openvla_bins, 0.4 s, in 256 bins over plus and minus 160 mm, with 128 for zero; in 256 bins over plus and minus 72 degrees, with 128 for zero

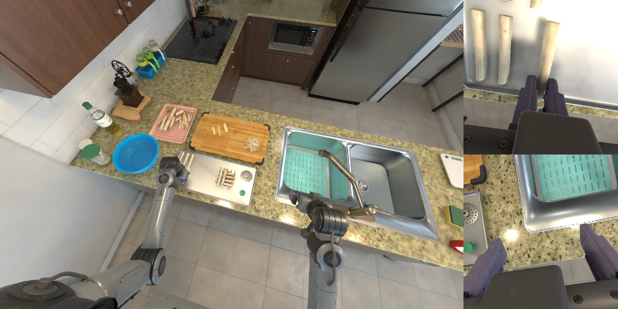R 292 175 643, 13 -4 99, 97 23 -12, 94. L -266 138 882, 0 45 89, 97 23 -12, 13. Base. Head 15 63. Camera 1814, 0 -45 -89

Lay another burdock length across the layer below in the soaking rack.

128 128 128 128 128 128 255 197 112 92 128 128 128 30 128 128 128 128 128
